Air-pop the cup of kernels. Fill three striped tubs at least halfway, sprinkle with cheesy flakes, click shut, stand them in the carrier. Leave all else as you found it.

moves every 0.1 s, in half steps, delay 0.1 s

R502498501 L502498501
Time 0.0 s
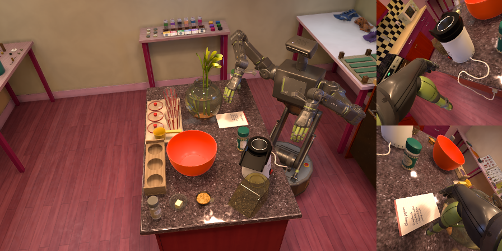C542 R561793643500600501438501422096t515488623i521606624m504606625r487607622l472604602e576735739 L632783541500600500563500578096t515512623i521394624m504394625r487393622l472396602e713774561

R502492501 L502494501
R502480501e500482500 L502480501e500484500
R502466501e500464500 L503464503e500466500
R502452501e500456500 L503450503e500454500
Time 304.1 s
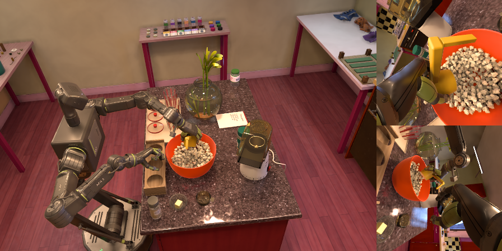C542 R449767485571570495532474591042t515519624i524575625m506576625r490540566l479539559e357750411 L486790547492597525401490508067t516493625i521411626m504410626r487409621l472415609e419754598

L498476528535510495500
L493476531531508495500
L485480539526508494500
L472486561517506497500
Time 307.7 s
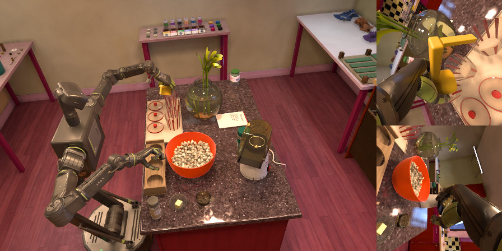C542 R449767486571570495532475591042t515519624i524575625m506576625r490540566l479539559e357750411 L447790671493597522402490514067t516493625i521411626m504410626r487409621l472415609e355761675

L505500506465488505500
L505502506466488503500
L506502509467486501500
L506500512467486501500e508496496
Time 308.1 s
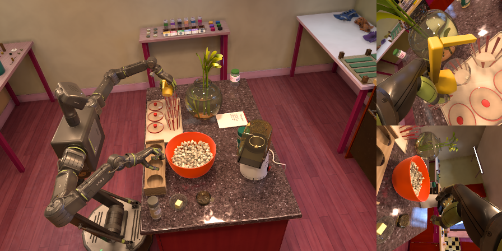C542 R449767486571570495532475591042t515519624i524575625m506576625r490540566l479539559e357750411 L448791671489599495401489508067t516493625i521411626m504410626r487409621l472415609e358761675

L506500512466488500500e511498498
L506500512464488499500e510500497
L504504512464488499500
L504502515465486498500
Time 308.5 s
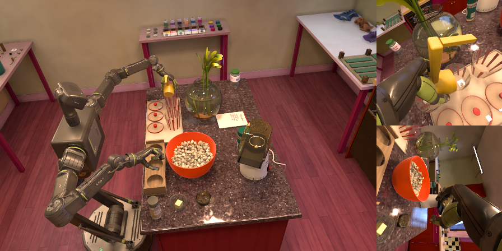C542 R449767486571570495532475591042t515519624i524575625m506576625r490540566l479539559e357750411 L450792673490594468401489501067t516493625i521411626m504410626r487409621l472415609e360761674

L503502517467486499500
L501500516465488498500
L501500513466488496500
L501500516467488494500
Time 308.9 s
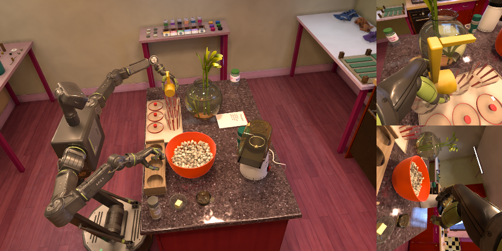C542 R449767486571570495532475591042t515519624i524575625m506576625r490540566l479539559e357750411 L452792676495582443401490494067t516493625i521411626m504410626r487409621l472415609e362763674

L500500517467488494500
L497500518466486493500
L497498515466486493500
L496496517467488491500
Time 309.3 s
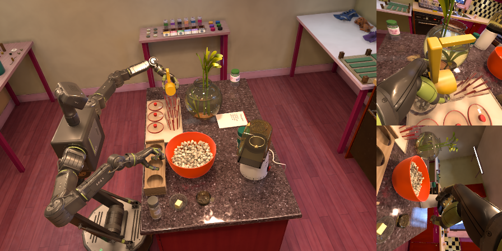C542 R449767486571570495532475591042t515519624i524575625m506576625r490540566l479539559e357750411 L453792679504565424401492487067t516493625i521411626m504410626r487409621l472415609e363765673

L497496515467488491500
L497496515467488491500
L494496515466488489500e500526497
L492494514466486489500e492532501
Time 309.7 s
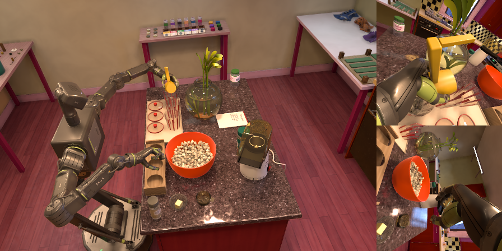C542 R449767486571570495532475591042t515519624i524575625m506576625r490540566l479539559e357750411 L453791683516543411402493480067t516493625i521411626m504410626r487409621l472415609e364769673

L492492514468488490500e490530498
L494490513469488488500e491532499
L495488511470488487500e488540496
L492488511472488488500e484536499
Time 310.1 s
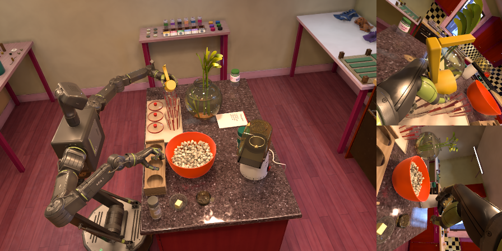C542 R449767486571570495532475591042t515519624i524575625m506576625r490540566l479539559e357750411 L452789686527518405404496472067t516493625i521411626m504410626r487409621l472415609e362776673

L493490507478492490500e488532496
L495490504486494492500e491520499
Le496510499
hold
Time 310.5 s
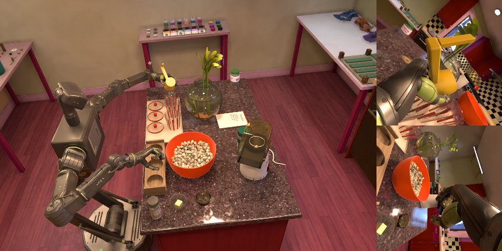C542 R449767486571570495532475591042t515519624i524575625m506576625r490540566l479539559e357750411 L452787688534500406406497466067t516493625i521411626m504410626r487409621l472415609e359782672

L497496498498500499500
hold
hold
hold
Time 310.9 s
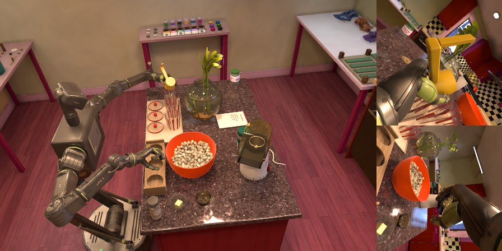C542 R449767486571570495532475591042t515519624i524575625m506576625r490540566l479539559e358750411 L452787689535498406406498465067t516493625i521411626m504410626r487409621l472415609e359783672

hold
L498494496
hold
L498494496
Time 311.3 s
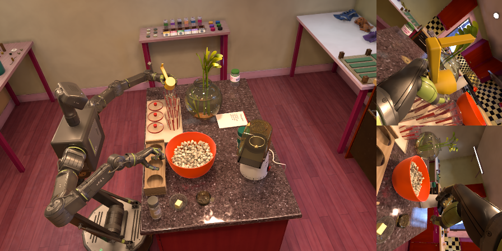C542 R449767486571570495532475591042t515519624i524575625m506576625r490540566l479539559e357750411 L452787689535498406406498465067t516493625i521411626m504410626r487409621l472415609e359783672

L498496496
hold
hold
L497490490508506503500
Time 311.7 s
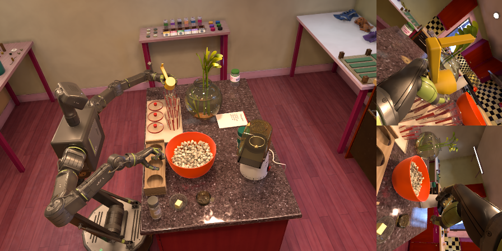C542 R449767486571570495532475591042t515519624i524575625m506576625r490540566l479539559e357750411 L452787688535498406406498465067t516493625i521411626m504410626r487409621l472415609e359783672

L496486485515512506500
L498480479523516506500e528492495
L498478472527520507500e532490493
L497476469529522508500
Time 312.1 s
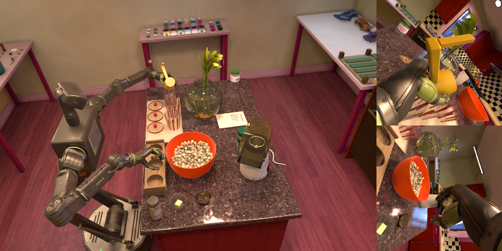C542 R449767486571570494532475591042t515519624i524575625m506576625r490540566l479539559e357750411 L451785686527509404404498472067t516493625i521411626m504410626r487409621l472415609e362781672

L496474471529522508500
L496476471529522508500
L497476466529522508500
L498478450527522507500
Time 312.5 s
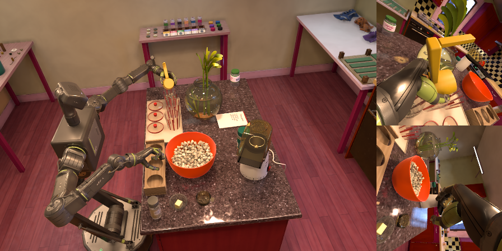C542 R449767486571570495532475591042t515519624i524575625m506576625r490540566l479539559e357750411 L451781680510531405401496488067t516493625i521411626m504410626r487409621l472415609e369776671

L499480431524522504500
L500484412520520502500
L502488396517520500500
L500490388516520499500e483500507
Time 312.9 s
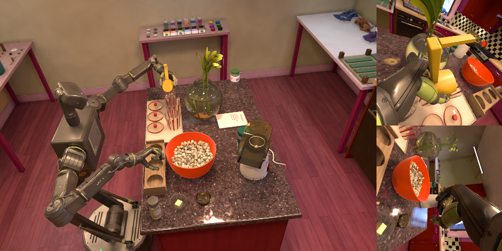C542 R449767486571570494532475591042t515519624i524575625m506576625r490540566l479539559e357750411 L450778666494548412400493503067t516493625i521411626m504410626r487409621l472415609e367774671

L501488386516520499500
L500488388516520499500
L503490387516520499500
L505492389516518499500
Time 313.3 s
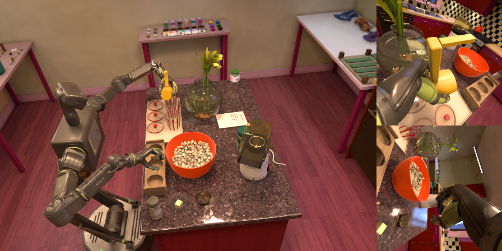C542 R449767486571570495532475591042t515519624i524575625m506576625r490540566l479539559e357750411 L450777642481558421402493518067t516493625i521411626m504410626r487409621l472415609e366775672

L508492388516516499500
L517494392512510501500
L529500396508504503500e553502473
L538504397507498505500
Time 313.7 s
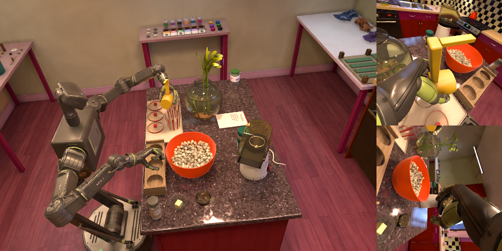C542 R449767486571570495532475591042t515519624i524575625m506576625r490540566l479539559e357750411 L452777619472567431405490528067t516493625i521411626m504410626r487409621l472415609e375776668

L539504398508496506500
L540504398509496504500
L540504398508496503500
L540504398507496505500
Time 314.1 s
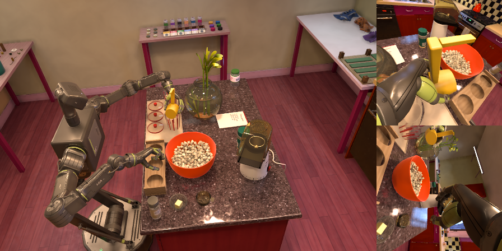C542 R449767486571570495532475591042t515519624i524575625m506576625r490540566l479539559e357750411 L461778597471570435405484526067t516493625i521411626m504410626r487409621l472415609e388776660

L540504398507496505500
L541504399508496503500
L541506399508496503500e557482430
L538504400507496505500e553478425
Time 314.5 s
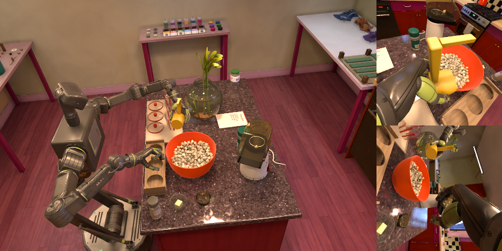C542 R449767485571570495532475591042t515519624i524575625m506576625r490540566l479539559e357750411 L470780574470572438405480523067t516493625i521411626m504410626r487409621l472415609e402775646

L538504400507496505500e551476416
L538506400507496505500
L538506400509496504500
L538504400509496504500
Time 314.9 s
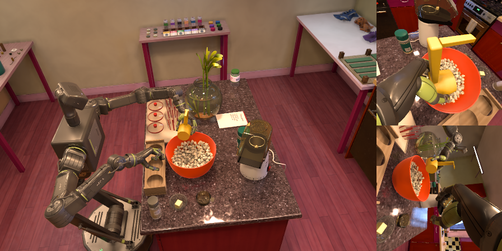C542 R449767485571570495532475591042t515519624i524575625m506576625r490540566l479539559e357750411 L479782552468575441405475519067t516493625i521411626m504410626r487409621l472415609e413770628

Re502496501 L537504402507498505500e527460385
L535504412505498503500
L531504424506496502500
L521504442506496502500
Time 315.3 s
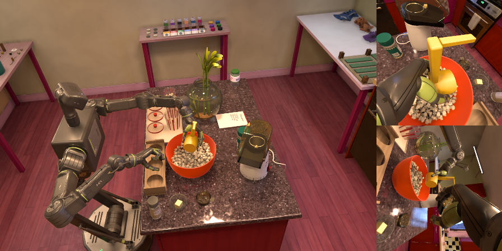C542 R449767485571570495532475591042t515519624i524575625m506576625r490540566l479539559e357749411 L488783531467577445406470516067t516493625i521411626m504410626r487409621l472415609e419762603

L510500472
hold
L498498506
L497498505
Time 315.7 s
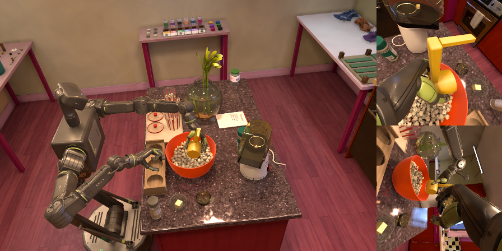C542 R449767485571570495532474591042t515519624i524575625m506576625r490540566l479539559e357749411 L492784522467578447406469513067t516493625i521411626m504410626r487409621l472415609e419758589

hold
hold
hold
L494498505
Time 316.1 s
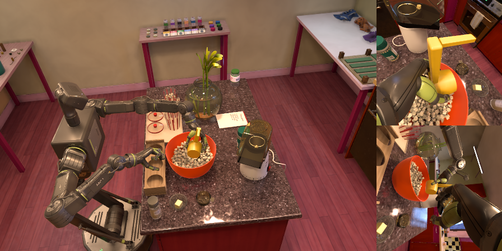C542 R449767485571570495532475591042t515519624i524575625m506576625r490540566l479539559e357749411 L492784523467578447406469513067t516493625i521411626m504410626r487409621l472415609e419758589

hold
hold
L495498504
hold
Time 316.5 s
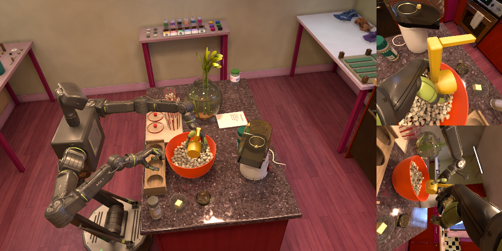C542 R449767485571570495532475591042t515519624i524575625m506576625r490540566l479539559e357749411 L491784523467578447406469513067t516493625i521411626m504410626r487409621l472415609e419758590

hold
L494518491498500506500e497498476
L490548473496502512500e494502452
L481572472493504517500e495524462
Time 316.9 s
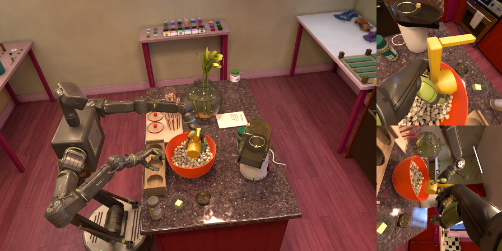C542 R449767485571570495532475591042t515519624i524575625m506576625r490540566l479539559e357749411 L491786522465577446406467514067t516493625i521411626m504410626r487409621l472415609e419758589

L470586484491504520500e502544497
L467586501489504519500e506546523
L471572514490504515500e502548528
L473558520492504511500
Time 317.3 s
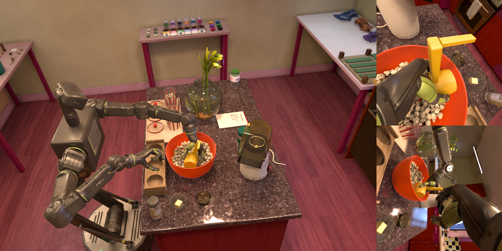C542 R449767485571570495532474591042t515519624i524575625m506576625r490540566l479539559e357749411 L486803517453568443412456519067t516493625i521411626m504410626r487409621l472415609e419765587

L475546522491504509500
L475544529494502508500
L474538533498500510500
L472528539504502512500
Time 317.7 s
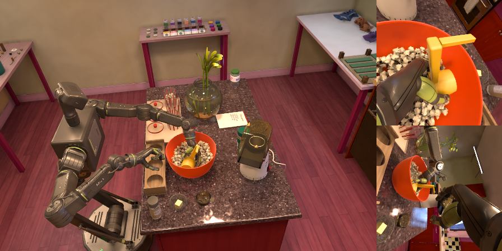C542 R449767485571570495532475591042t515519624i524575625m506576625r490540566l479539559e357749411 L481815522447561441417450524067t516493625i521411626m504410626r487409621l472415609e419775596

L469516544510506510500
L470506547514514508500
L474502548517518507500
L485496546515522506500
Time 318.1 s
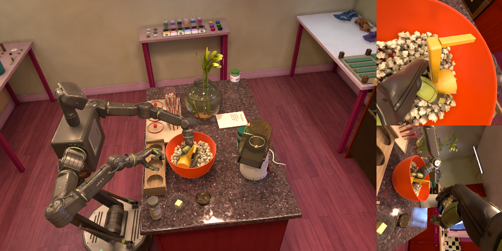C542 R449767485571570495532475591042t515519624i524575625m506576625r490540566l479539559e357749411 L475820531440560447422443524067t516493625i521411626m504410626r487409621l472415609e418778603

L494492547517524504500
L499486540518522498500
L503484534521520490500
L504482525523516482500
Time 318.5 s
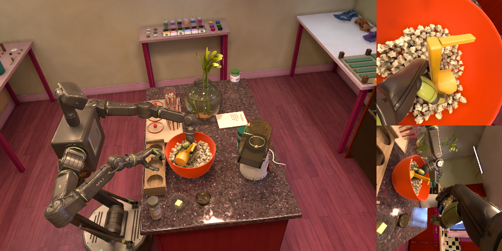C542 R449767485571570495532474591042t515519624i524575625m506576625r490540566l479539559e357749411 L473819541431564466427437528067t516493625i521411626m504410626r487409621l472415609e419773598

L505484518524512476500
L504488512524510473500
L503490510522510472500
Re500500500 L504492508522510472500e500476517
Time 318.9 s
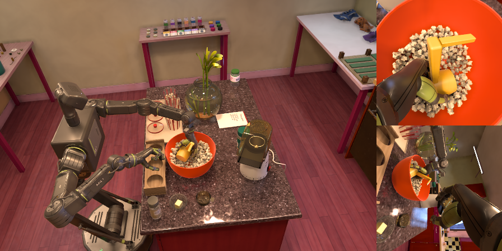C542 R449767485571570495532475591042t515519624i524575625m506576625r490540566l479539559e357749411 L476817546440579485421445525067t516493625i521411626m504410626r487409621l472415609e420768600

L505494506524508473500e499470509
L507496507526504474500e501474498
L507496507527504475500e501484491
L508494506529502479500e500482476
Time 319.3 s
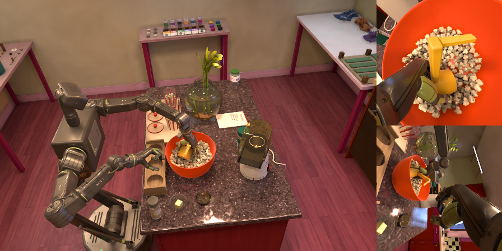C542 R449767485571570495532474591042t515519624i524575625m506576625r490540566l479539559e357749411 L478817548458590504412458521067t516493625i521411626m504410626r487409621l472415609e419762603

L508496506533498484500e500480458
L511488508533494484500e501482450
L516476509530494485500e498482450
L516470509523494484500
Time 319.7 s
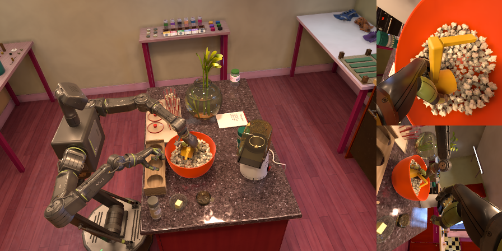C542 R449767485571570495532474591042t515519624i524575625m506576625r490540566l479539559e357749411 L481815550470592526406467511067t516493625i521411626m504410626r487409621l472415609e419758596

L515456503514496483500
L511450495499496484500e500490497
L504446488485496487500e500492517
L500444483478496487500
